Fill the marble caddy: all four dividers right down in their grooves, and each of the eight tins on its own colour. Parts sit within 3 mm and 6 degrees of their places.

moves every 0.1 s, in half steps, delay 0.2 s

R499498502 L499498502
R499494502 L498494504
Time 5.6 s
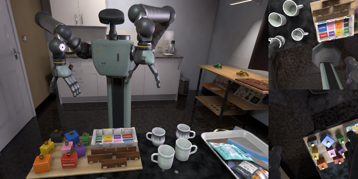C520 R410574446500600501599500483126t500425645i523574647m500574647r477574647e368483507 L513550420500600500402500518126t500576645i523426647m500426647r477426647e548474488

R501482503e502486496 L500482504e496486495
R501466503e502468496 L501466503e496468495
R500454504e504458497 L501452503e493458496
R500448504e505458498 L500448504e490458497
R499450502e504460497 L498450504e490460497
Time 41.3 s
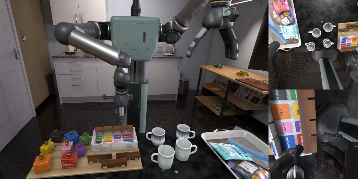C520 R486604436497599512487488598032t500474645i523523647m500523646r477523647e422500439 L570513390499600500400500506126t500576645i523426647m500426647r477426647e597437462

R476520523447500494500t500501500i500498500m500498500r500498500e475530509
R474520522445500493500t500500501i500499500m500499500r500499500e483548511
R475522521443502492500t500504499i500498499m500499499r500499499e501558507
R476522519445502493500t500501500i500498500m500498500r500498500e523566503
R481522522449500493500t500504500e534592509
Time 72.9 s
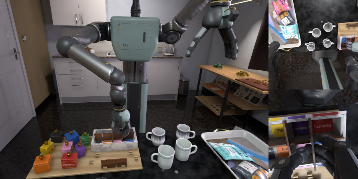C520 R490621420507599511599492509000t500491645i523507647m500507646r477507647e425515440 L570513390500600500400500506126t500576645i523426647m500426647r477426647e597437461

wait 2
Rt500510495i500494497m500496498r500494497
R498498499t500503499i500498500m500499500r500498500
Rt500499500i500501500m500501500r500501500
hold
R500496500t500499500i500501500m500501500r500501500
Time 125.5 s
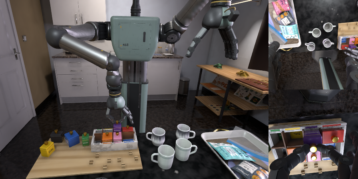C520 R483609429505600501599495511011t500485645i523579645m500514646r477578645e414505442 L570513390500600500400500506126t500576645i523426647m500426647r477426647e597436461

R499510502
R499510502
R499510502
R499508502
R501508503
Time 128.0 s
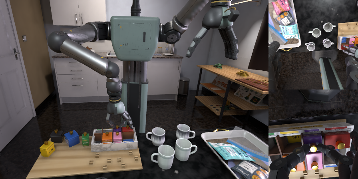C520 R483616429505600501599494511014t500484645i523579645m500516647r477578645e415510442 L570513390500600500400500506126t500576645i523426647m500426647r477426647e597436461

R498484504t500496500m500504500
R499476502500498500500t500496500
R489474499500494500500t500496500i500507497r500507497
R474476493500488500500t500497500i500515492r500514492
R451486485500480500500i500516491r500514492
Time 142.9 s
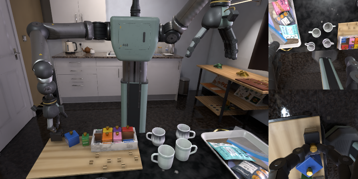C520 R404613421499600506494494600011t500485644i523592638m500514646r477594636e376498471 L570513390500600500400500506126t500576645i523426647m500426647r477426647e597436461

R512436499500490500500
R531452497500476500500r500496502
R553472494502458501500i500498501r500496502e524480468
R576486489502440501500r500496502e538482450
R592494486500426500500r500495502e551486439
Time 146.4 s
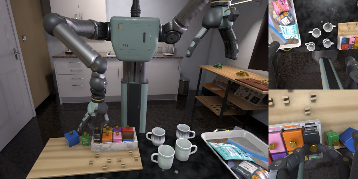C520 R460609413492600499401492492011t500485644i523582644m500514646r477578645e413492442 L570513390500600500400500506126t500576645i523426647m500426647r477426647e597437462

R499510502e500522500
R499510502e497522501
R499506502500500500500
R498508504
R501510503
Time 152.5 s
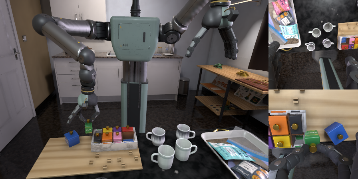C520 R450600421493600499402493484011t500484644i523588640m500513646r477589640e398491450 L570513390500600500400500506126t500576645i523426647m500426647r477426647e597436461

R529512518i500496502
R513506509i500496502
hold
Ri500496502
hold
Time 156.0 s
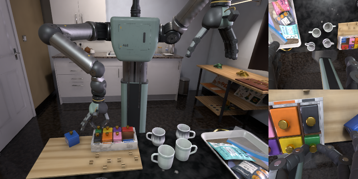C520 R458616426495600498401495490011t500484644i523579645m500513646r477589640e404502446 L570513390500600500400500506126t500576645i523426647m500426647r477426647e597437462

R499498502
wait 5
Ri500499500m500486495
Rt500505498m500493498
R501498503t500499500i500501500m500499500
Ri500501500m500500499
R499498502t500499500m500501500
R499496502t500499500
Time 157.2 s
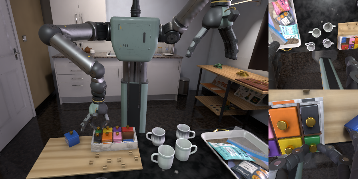C520 R458617426495600498401495490014t500483644i523580645m500515646r477589640e404502446 L570513390500600500400500506126t500576645i523426647m500426647r477426647e597437462

R499492502t500498500m500501500
R501484503t500496500m500503500
R499478502500502500500t500497500
R487474500500510500500i500508495m500503500r500505496
R472472496500522500500i500513492m500503500r500506496
R452482492502538501500t500499500i500514492
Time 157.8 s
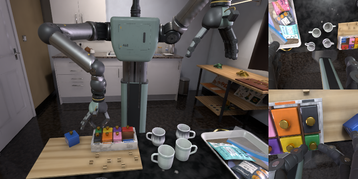C520 R458613426495600498400495492021t500480645i523580645m500518646r477589640e402500447 L570513390500600500400500506126t500576645i523426647m500426647r477426647e597437462

R435494490502552501500t500499500i500513491r500510492
R421498487500562500500i500511492
R415498486500568500500i500505496
R415500486502568501500r500507494
R423500488502562501500i500504496r500504497
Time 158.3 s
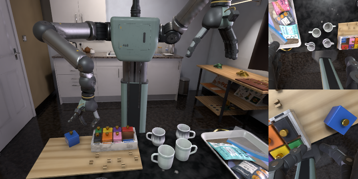C520 R441610422494600502407494536024t500479645i523597634m500520646r477597634e390499455 L570513390500600500400500506126t500576645i523426647m500426647r477426647e597437462

R438498489500550500500r500504496
R454500493500538500500i500503497r500502498
R474500497499520502500i500503498
R493498501499506502500
Ri500504497
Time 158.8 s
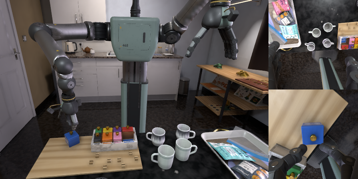C520 R424610419496600505435493575024t500478645i523599632m500520646r477602630e383501462 L570513390500600500400500506126t500576645i523426647m500426647r477426647e597437462

Ri500502498
R504500502
R504504502500498500500
R502510501i500502498e510500490
R502518501500498500500i500503497
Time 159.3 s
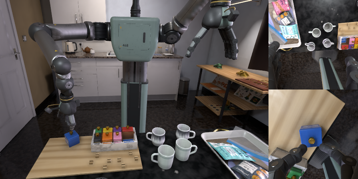C520 R424610419496600505435493576024t500478645i523601631m500520646r477602629e384501462 L570513390500600500400500506126t500576645i523426647m500426647r477426647e597437462

R504524502500498500500t500501500i500502498m500499500
R503526504500498500500t500502499m500496499
R502524501t500506498i500500499m500491497r500496503
R500518500t500501500i500503497m500499500r500501500
R499512502t500503499i500502498m500496499r500499501
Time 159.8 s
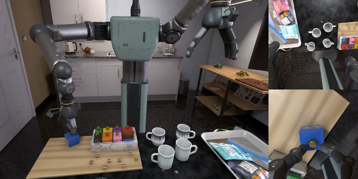C520 R424617419496600506434493575021t500479644i523600632m500518646r477602630e386503460 L570513390500600500400500506126t500576645i523426647m500426647r477426647e597436461

Rt500506499i500500499m500492498r500495504
Rt500510497i500497503m500485495
Ri500495504m500487495r500494505
R502496501t500510497i500495503m500487495r500494505
R502484501i500496503m500487495r500493505
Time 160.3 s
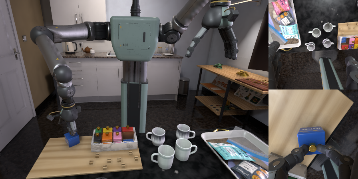C520 R424619419496600505434493575012t500483644i523595636m500513645r477596634e386504460 L570513390500600500400500506126t500576645i523426647m500426647r477426647e597436461

R506470501500498500500i500496502
R521450502500492500500i500495503m500486494r500494504
R543432500500484500500i500496502m500485494r500494504
R568424500500476500500i500494503r500494503
R589424500500468500500i500495503r500497502
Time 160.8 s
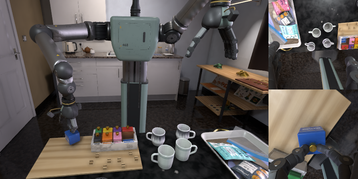C520 R427611419496600505431493572011t500484644i523588640m500513645r477588640e386500459 L570513390500600500400500506126t500576645i523426647m500426647r477426647e597436461

R607434499500462500500t500510496i500494503r500499501e561462451
R617450497499458502500i500495502r500498501
R626472498498454499500i500497501r500500499e595466442
R632488499498450499500i500497501r500503498e608474443
R628496499500452500500r500500499e613488450
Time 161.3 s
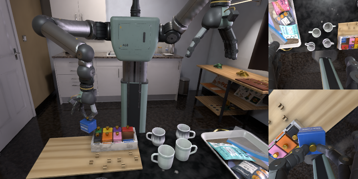C520 R455595418494600502411494544011t500484644i523580644m500513645r477583644e404490447 L570513390500600500400500506126t500576645i523426647m500426647r477426647e597437462

R625498499499454497500r500497502e608498460
R611500501499460497500
R598500500498464499500r500496502
R575512500498470499500r500499500
R556522501498478499500
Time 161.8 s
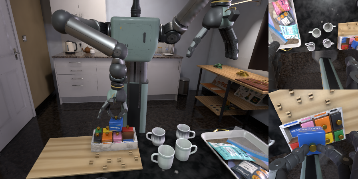C520 R488595418494600499400494503011t500484644i523578645m500513645r477582644e431488437 L570513390500600500400500506126t500576645i523426647m500426647r477426647e597437462

R531528501498488499500r500499500
R511526501
R499516502r500497501
R496506503501500498500
hold
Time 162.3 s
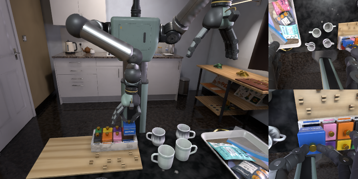C520 R499601418495600498401494489011t500484644i523578645m500513645r477579645e440493435 L570513390500600500400500506126t500576645i523426647m500426647r477426647e597437462

hold
hold
hold
hold
R496498503
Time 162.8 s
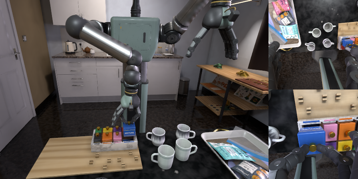C520 R499602418495600498401495489011t500484644i523578645m500513645r477577645e440493435 L570513390500600500400500506126t500576645i523426647m500426647r477426647e597437462

hold
hold
hold
R497500501
R496504498
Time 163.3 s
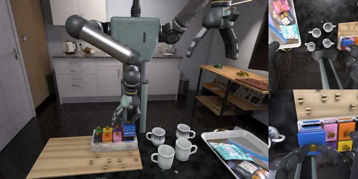C520 R498602418495600498401495489011t500484644i523578645m500513645r477577645e440493435 L570513390500600500400500506126t500576645i523426647m500426647r477426647e597437462

R498508499
R499508502
R498508504
R496508503
R496510503
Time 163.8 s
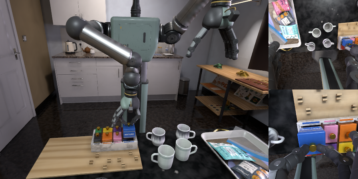C520 R498604417495600498401495489011t500484644i523578645m500513645r477577645e440495435 L570513390500600500400500506126t500576645i523426647m500426647r477426647e597437462

R495510504
R495508504
R495508504
R496508503
R499508502
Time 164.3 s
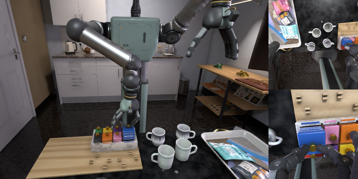C520 R498607417495600498401495489011t500484644i523578645m500513645r477577645e440497435 L570513390500600500400500506126t500576645i523426647m500426647r477426647e597437462

R502508501
R501508503
R499508502
R499510502
R497510501
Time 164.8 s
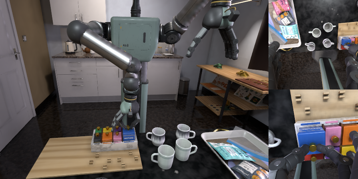C520 R498610417495600498401495489011t500484644i523578645m500513645r477577645e441498435 L570513390500600500400500506126t500576645i523426647m500426647r477426647e597437462

R496508503
R496508503
R498510504
R499510502
R499508502
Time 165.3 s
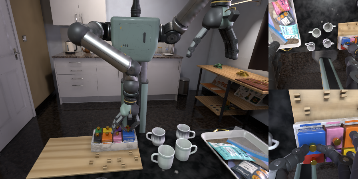C520 R498613417495600498401495489011t500484644i523578645m500513645r477577645e441501435 L570513390500600500400500506126t500576645i523426647m500426647r477426647e597437462

R499508502
R499508502
R498508504
R498504504
hold
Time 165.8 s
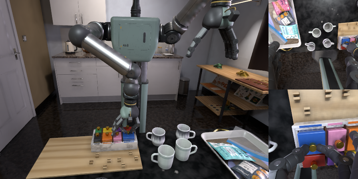C520 R498616417495600498401495489011t500484644i523578645m500513645r477577645e442503435 L570513390500600500400500506126t500576645i523426647m500426647r477426647e597437462

R499498502
hold
Rt500508497m500488495
Rt500503499m500495499
Rt500499500m500501500
hold
Rt500499500
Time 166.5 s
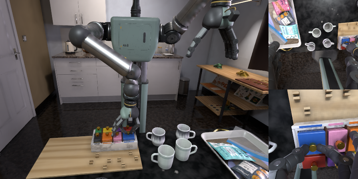C520 R498616417495600498401495489013t500483644i523578645m500514646r477577645e442503435 L570513390500600500400500506126t500576645i523426647m500426647r477426647e597437462

R496496503m500501500
R497492501t500497500m500502500
R498482499502500496500m500503500
R499470497504500493500i500502499r500502499
R497448496i500512494m500503500r500512494
R498428499500500496500t500499500i500514492r500517491
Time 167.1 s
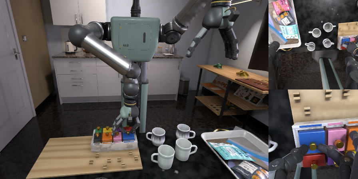C520 R498614417497600499401497489019t500480644i523578645m500517646r477577645e440501435 L570513390500600500400500506126t500576645i523426647m500426647r477426647e597437462

R500414500t500495501i500514492m500506501r500516490
R499408502t500492501i500513491m500509501r500513491
R499410502t500489501i500511492m500511501r500509492
R499416502t500492500i500508494r500507494
R499432502e493454508
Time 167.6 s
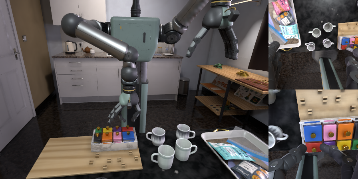C520 R498593416500600499401500489031t500475645i523596634m500524646r477598634e434487436 L570513390500600500400500506126t500576645i523426647m500426647r477426647e597437462

R499448502i500502498r500502498
R499470502
Rt500499500
Ri500503497r500503498
Ri500503497
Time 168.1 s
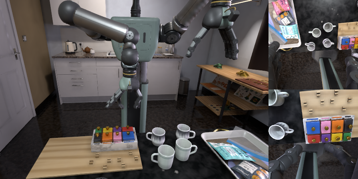C520 R498579416500600500401500489044t500469645i523601631m500530647r477598633e433479438 L570513390500600500400500506126t500576645i523426647m500426647r477426647e597437462

Rr500504496
Rr500503497
hold
hold
hold
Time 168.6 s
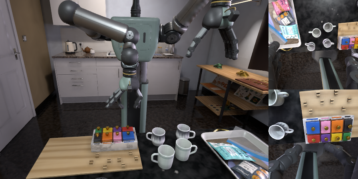C520 R498579416499600500401499489044t500468645i523600631m500530647r477602630e433479438 L570513390500600500400500506126t500576645i523426647m500426647r477426647e597437462

hold
hold
hold
hold
hold
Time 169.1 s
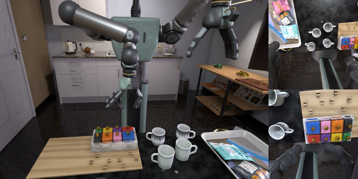C520 R498579416499600500401499489044t500468645i523600631m500530647r477602629e433479438 L570513390500600500400500506126t500576645i523426647m500426647r477426647e597437462

hold
hold
hold
hold
hold
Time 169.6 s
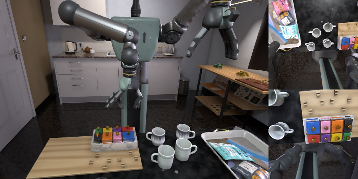C520 R498579416499600500401499489044t500468645i523600631m500530647r477602629e433479438 L570513390500600500400500506126t500576645i523426647m500426647r477426647e597437462

done
